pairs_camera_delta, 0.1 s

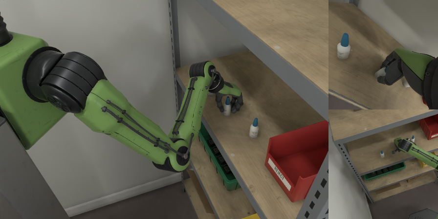R 235 -8 1057, 10 76 65, 95 -27 17, 23, tips 15 27 125, 21 65 126, 4 64 125, -13 59 122. Camera 1792, -9 -73 -67

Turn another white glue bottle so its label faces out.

position x=+1 y=+1 z=+0 rotation rx=+9.0 ry=+7.0 rz=+8.7 grip=-1 thumb thumb_x=+1 thumb_y=+1 thumb_z=+0 index index_x=+0 index_y=-2 index_z=-1 middle middle_x=+0 middle_y=+0 middle_z=+0 ring ring_x=+0 ring_y=+0 ring_z=+0
